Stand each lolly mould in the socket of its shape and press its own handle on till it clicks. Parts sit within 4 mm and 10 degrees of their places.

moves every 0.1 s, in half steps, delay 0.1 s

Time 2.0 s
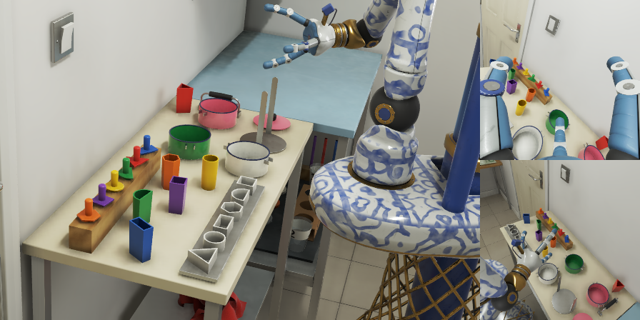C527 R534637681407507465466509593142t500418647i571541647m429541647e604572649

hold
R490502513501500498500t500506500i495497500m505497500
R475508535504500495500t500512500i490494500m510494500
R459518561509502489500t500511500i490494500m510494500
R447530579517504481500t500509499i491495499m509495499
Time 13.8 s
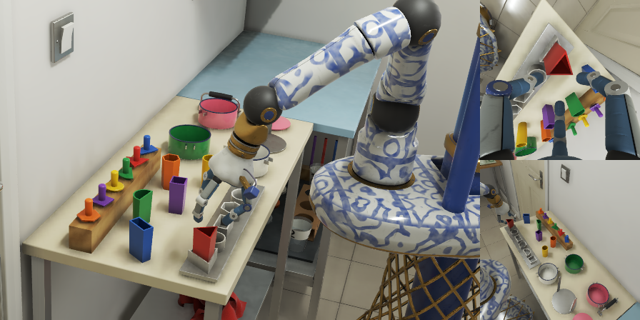C527 R504690576468595502405468505059t500462646i532519647m468518647e591587595

R495484632517482501500m499501500
R496492634517482501500
R497498633517480501500
R497504633520480500500e488482545
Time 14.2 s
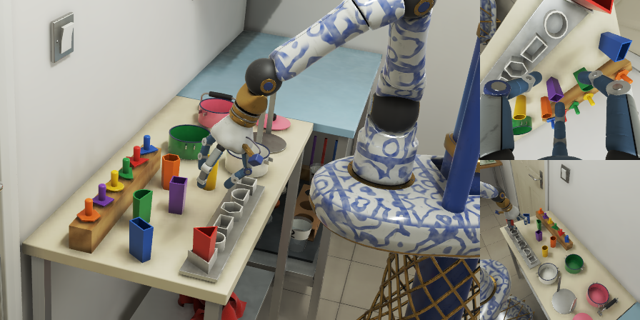C527 R503687603466594508406467489062t500461646i534519647m467519647e589580609

R495508632520482500500e485488539
R495512632517482501500e479490541
R496514634515484500500
R496518630515486500500
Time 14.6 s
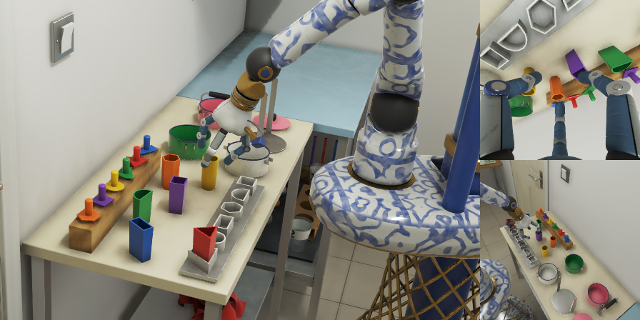C527 R502689631464592514409469472062t500461646i534519647m466519647e585577619

R496524610512490499500
R497526584507494499500
R500516548
R501506518502500501500
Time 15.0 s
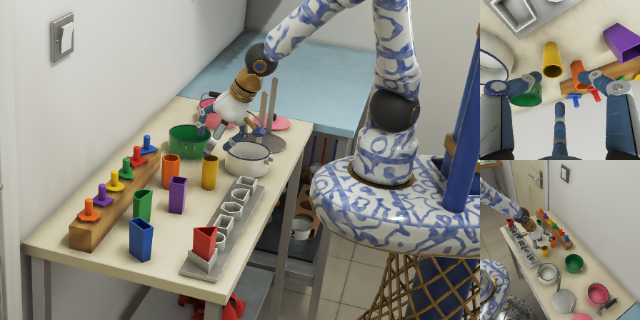C527 R502693652464592517411472464062t500461646i534519647m466519647e579577626

hold
hold
hold
hold
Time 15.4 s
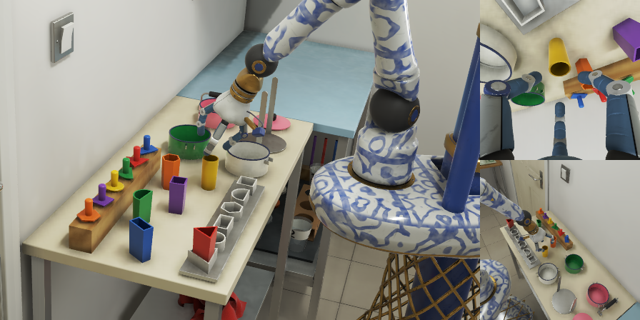C527 R502694652463591518411471464062t500461646i534519647m466519647e578577626

R500508496t500504500i495497500m504498500
R499520493500498500500
R498542495t500504500m504498500
R500558500t500501500i499500500m501500500
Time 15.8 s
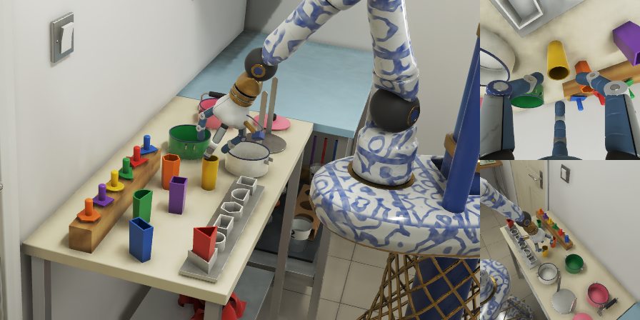C527 R501698651463591518412472463053t500465646i529517647m470518647e575579625

R500560500t500503500i495497499m505497499
R503548499t500501500i499499500m502499500
R502526501t500502500i497498499m503498499
Rt500505499i494496498m506496498
